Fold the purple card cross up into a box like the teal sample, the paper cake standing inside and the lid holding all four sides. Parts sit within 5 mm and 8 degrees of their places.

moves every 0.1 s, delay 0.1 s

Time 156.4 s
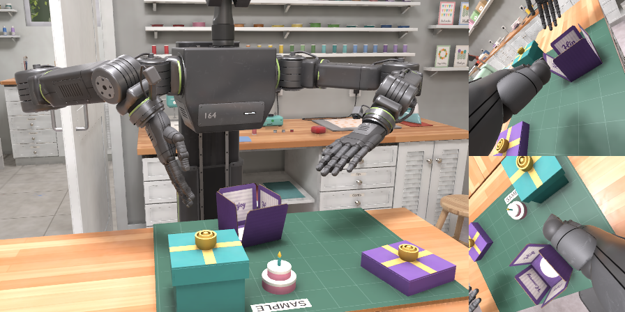C514 R489547437592530524484587453035t546577557i522620582m504629585r486622582l468604572e396524489 L557565459486598490575518563035t546423557i522379581m503372587r485378582l468397572e610523545

R514504507502499502500 L483513509t501500500
R522507511503499503500 L473522513e498503497
R528509513503499504500 L467526516e497501495
R529509514503498504500 L464528517500500501500
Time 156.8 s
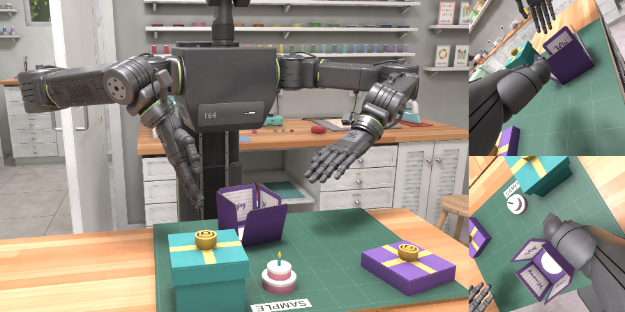C514 R494549440591531526483587455035t547577557i522620582m504629585r486622582l468604572e398524488 L550571462486598490575517563036t547423557i522379581m503371586r485378582l468397572e610524545

R527509513503498503500e518499488 L465527517t499500500
R522507511503499502500 L471522514
R516505509502499502500t501500500 L477516511
R511503507 L484510506t501500500
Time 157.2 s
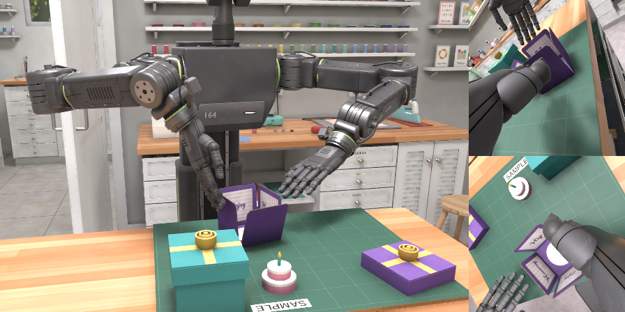C514 R504553444590534529480589458035t547577557i522620582m504629585r486622582l468604572e405524483 L538580467485598490575518563035t546423557i522379581m503371586r485378582l468397572e608525542

R509501506t499500499 L489505501
R509500505 Lt500501500
R508499505 L497500500t499500500
R507499505
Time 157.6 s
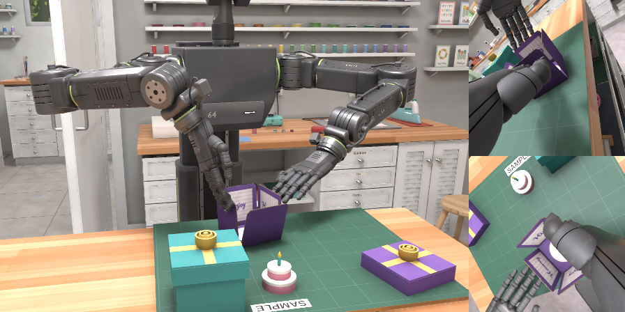C514 R506553445589534529480588458035t546577557i522620582m504629585r486622582l468604572e407524482 L535582467485598490575518563036t546424557i522379581m503371586r485378582l468397572e607525541

hold
R501499502t501500501
R498499500 Lt501500500
R493499498t500500501 L503499502
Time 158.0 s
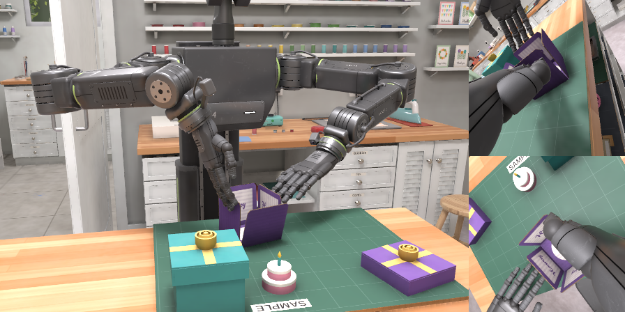C514 R508553446589534529480588458035t547577557i522620582m504629585r486622582l468604572e408524482 L535582467485598490575518563036t546423557i522379581m503371586r485378582l468397572e606525540

R488498495t499500500 L506498503t500500499
R481495492499501499500 L514491500500499500500
R474491490497501497500 L522484496
R468489488495501496500 L530476492
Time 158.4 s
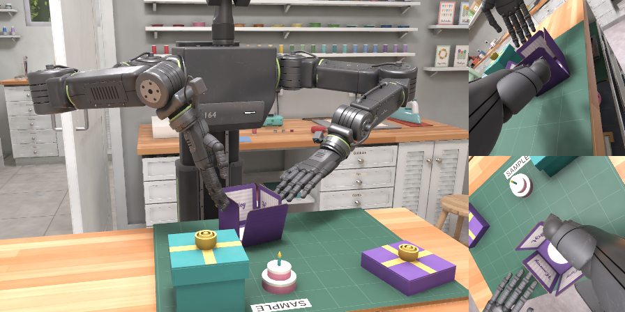C514 R502552443590534528480588457035t546577557i522620582m504629585r486622582l468604572e404524484 L539579466485598490575518564036t546423557i522379581m503371586r485378582l468397572e608525543

R466487488495500496500t501500500 L535472490500499500500
R470489489496500497500 L536470490500499500500t501500501
R477491492497500498500 L534472490
R487495496 L528478492t500500501
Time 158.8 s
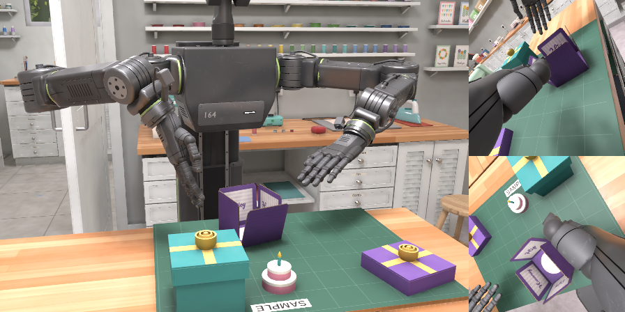C514 R491548439591531526484587453035t547577557i522620582m504629585r486622582l468604572e397524488 L551570463485598490574518565036t547423557i522379581m503371586r485378582l468397572e610523546

R495498499499501499500 L521484494500499500500t499500500
R499499500 L512491498
R500499501 L505495500
Rt501500500
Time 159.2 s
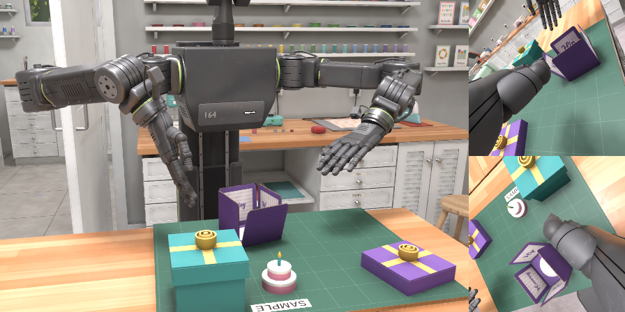C514 R490548438592531525484586452035t547577557i522620582m504629585r486622582l468604572e396524489 L557565461485598490574518565036t546423557i522379581m503371586r485378582l468397572e611523547

L500499501t501500500
Rt499500499
Rt499500500l500501499
Rt505496504i500497504m500498502r500499501
Rt518479519i499487513m501489510r500479515l501495505 Lt499500500
Rt512457535i498479518m501477516r503437515l507464517
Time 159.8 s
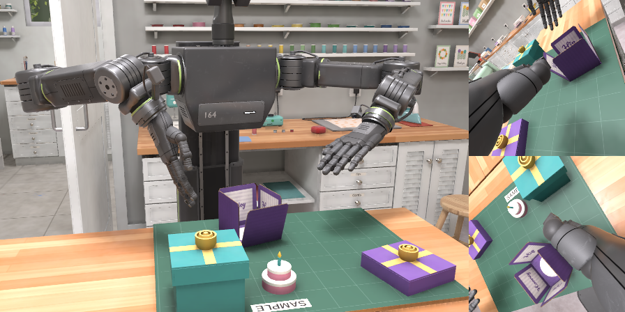C514 R490548438592531525484586452036t550575560i522619584m504628587r486621583l468604571e396524489 L557565461485598490574518565036t547423557i522379581m503371586r485378582l468397572e611523547

Rt486436541i498478516m501467516r506418485l513436502
Rt450434529i499482510r506438461l512439474 Lt501500500
Rt457453512i499488506m501484504r503474460l503465465
Rt470475500i500494503r501496481l504491478 Lt500501500
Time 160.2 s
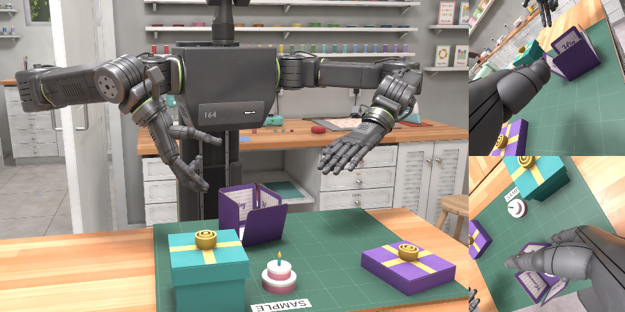C514 R490548438592531525484586452076t532505606i520593603m505594605r491535568l477535566e396524489 L557565461485598490574518565036t546423557i522379581m503371585r485378582l468397572e611523547

Rt491490497r500500493l504500492
R501499500499499501500t495503500i500494501m500496500l503500496
R505501495495494504500t498511501i500489501m500491500
R509502490491489508500t498513501i500489500m500488500
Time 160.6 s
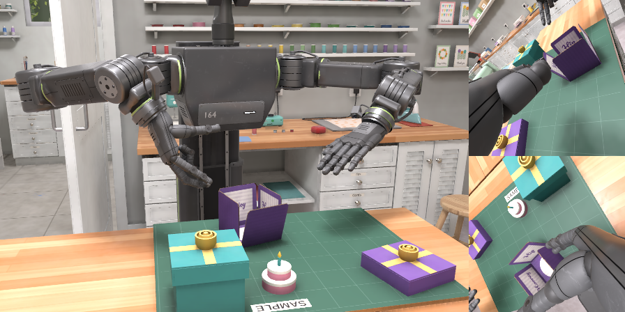C514 R490548438591531526484586451081t514492604i520585606m506588605r492534556l482532551e397524488 L557565461485598490574518565037t546424557i522379581m503371585r485378582l468397572e611523547

R512503486489486511500i500492499m500488500 Lt501499500
R514504485488485512500t500504500i500493499m500489500 Lm500499498
R514504484487485513500t500502499m500495500 Lt500499500
R514504485487485513500t500502498m500496500 Lt499500500
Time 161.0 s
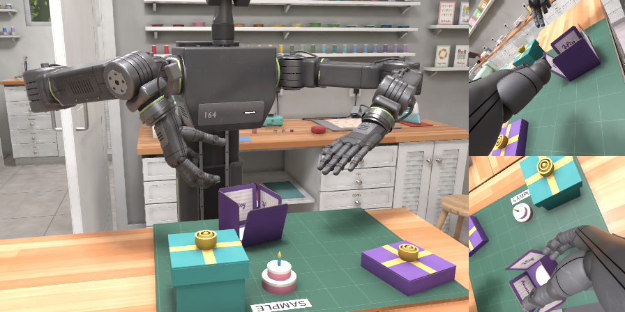C514 R494550433581546535483577438056t513504606i520573605m505574605r492534556l482532550e407523482 L557565461485598490574518565036t547423557i522379581m503371586r485378582l468397572e611523547

R514503485487485513500t500501500i500496500m500496500
R515503485487485512500t501514499i499491499m500489498r500500498l500501498e530487486 Le500501498
R515504485487485512500t500502500i500501500m500499500r500500499l500501500e529483489 Lm500497496
R514504485487485512500t500511499i500497500m500497499r500500499l500500499e531484489 Lt501500500
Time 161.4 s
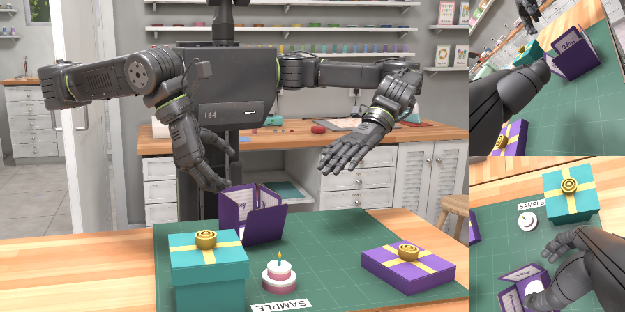C514 R498552427566563541486564424042t513511605i519566605m505566605r492534555l482533549e417519477 L557565461485598490574518565035t546423557i522379581m503372587r485378582l468397572e611523547

R514504485487485512500t499496500i501505501m500505501r500500501l500500501e531483491
R514503485486485512500i500503500e531484492
R514503485486485512500t500494500e531489493
R514504486486485513500 Lt499500500
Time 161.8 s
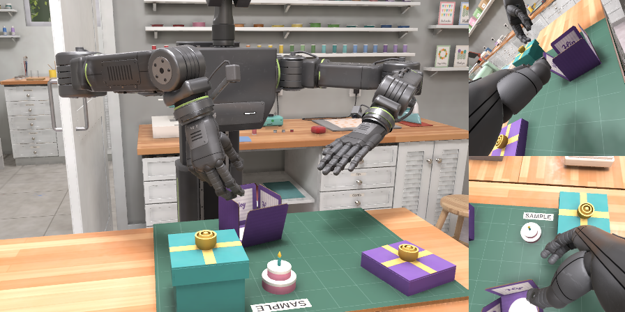C514 R502554422550576541492551414046t512511605i520569605m505569605r492534555l482533550e424514475 L557565461485598490574518565036t547423557i522379581m503371585r485378582l468397572e611523547

R514505486487485513500
R514504486487485512500
R514504486487485512500 Lt501500500
R514504487487485512500
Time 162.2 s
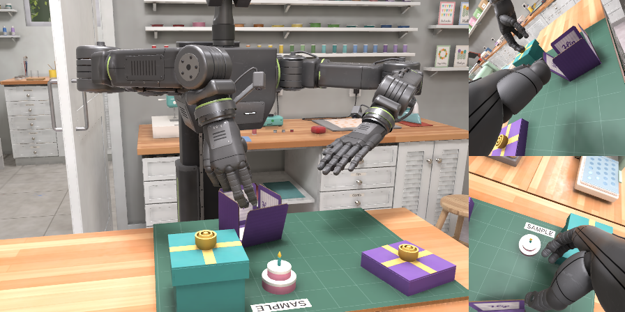C514 R507556416528590534504535406050t513508605i520571605m505570605r492534555l482533550e437512473 L557565461485598490574518565036t546423557i522379581m503370585r485378582l468397572e611523547

R514505487487485512500 Lt500500499m500499498
R514505487487485512500 Lt499500500
R514505487487485512500
R513505487486485512500
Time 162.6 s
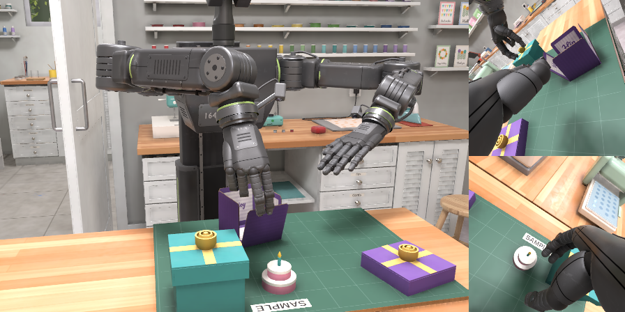C514 R511558411511596525516523404050t513508605i520571605m505570605r492534555l482533550e445512473 L557565461485598490574518565036t546423557i522379581m503371586r485378582l468397572e611523547

R513506487486485512500
R513506487487485512500 Lt501500500m500497496
R513506488487485512500
R512505489488486511500
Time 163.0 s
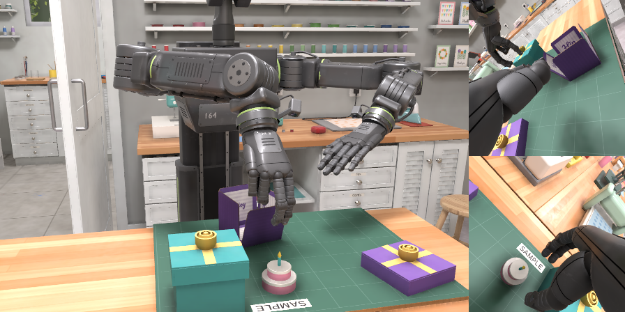C514 R516561405491599508533510406050t513508605i520571605m505570605r492534555l482533550e456513473 L557565461485598490574518565036t546423557i522379581m503371586r485378582l468397572e611523548

R508503493492491508500
R503501497496496504500 Lm500498498
hold
Lm500499499
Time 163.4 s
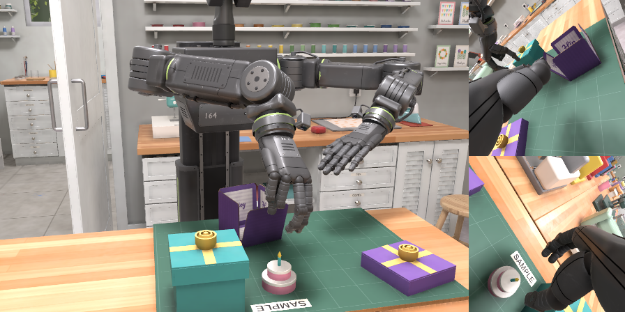C514 R519562401482598498542506409050t513508605i520571605m505570605r492534555l482533550e460514474 L557565461485598490574518565036t546423557i522379581m503370584r485378582l468397572e611523548

Lt501500500m500501501
Lm500502502
Lt499500500
hold
R497500502
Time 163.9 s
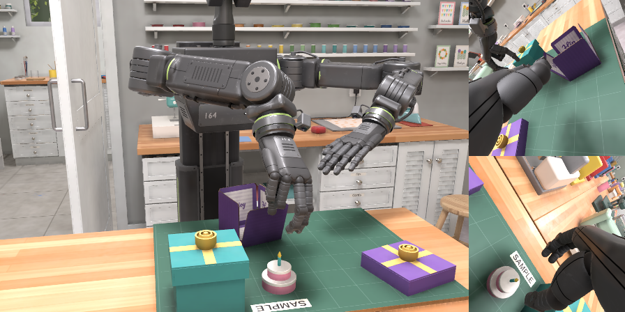C514 R519562401482598497542505409050t513508605i520571605m505570605r492534555l482533550e460514474 L557565461485598490574518565036t546423557i522379581m503371586r485378582l468397572e611523548

hold
hold
Lt501500500
R499499501
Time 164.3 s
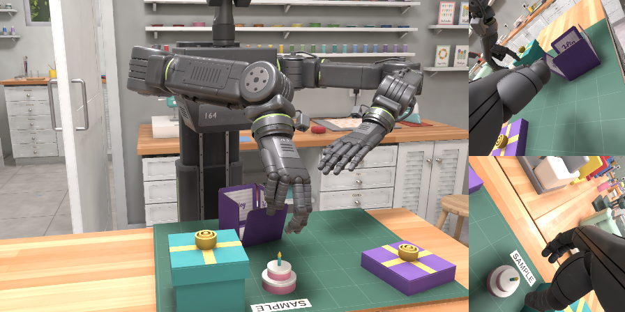C514 R518562402482598497542505409050t513508605i520571605m505570605r492534555l482533550e459514474 L557565461485598490574518565036t546423557i522379581m503371586r485378582l468397572e611523548

hold
R499506501
R499520501 Lt499500500
R499533501
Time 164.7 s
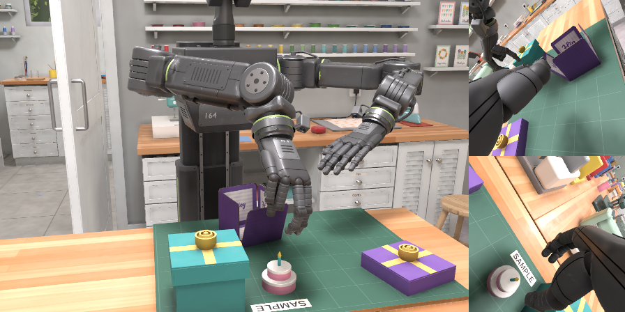C514 R518564401482598497542505409050t513508605i520571605m505570605r492534555l482533550e460515474 L557565461485598490574518565035t546423557i522379581m503371586r485378582l468397572e611523548

R499542502
R500542502 Lt501500500
R500536502
R499524502 Lt500501500
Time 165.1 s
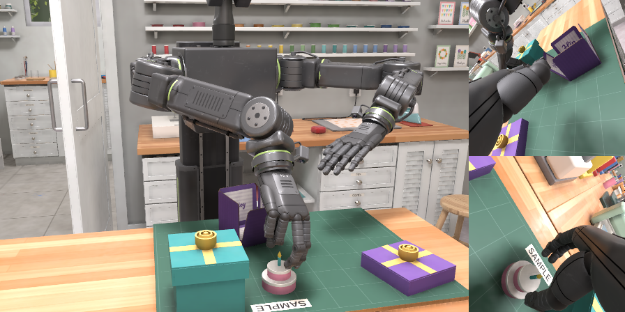C514 R519577401482598497542505409050t513508605i520571605m505570605r492534555l482533550e460520474 L557565461485598490574518565036t546423557i522379581m503371586r485378582l468397572e611523548

hold
hold
R499500501
hold
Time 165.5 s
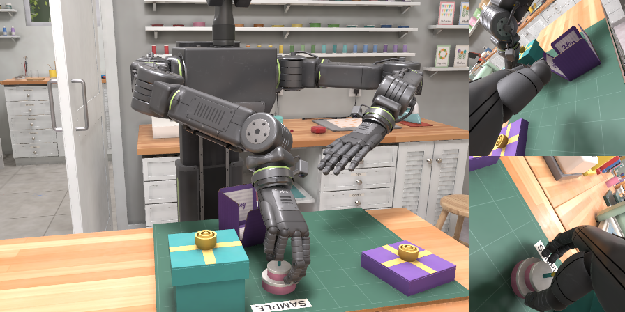C514 R519582401482598497542505409050t513508605i520571605m505570605r492534555l482533550e461524474 L557565461485598490574518565036t546424557i522379581m503371586r485378582l468397572e611523548

Lt501499500
R499499502
Rt500506500i500495500m500495500 Lt500500499
hold
Ri500495500m500495500 Lt499500500
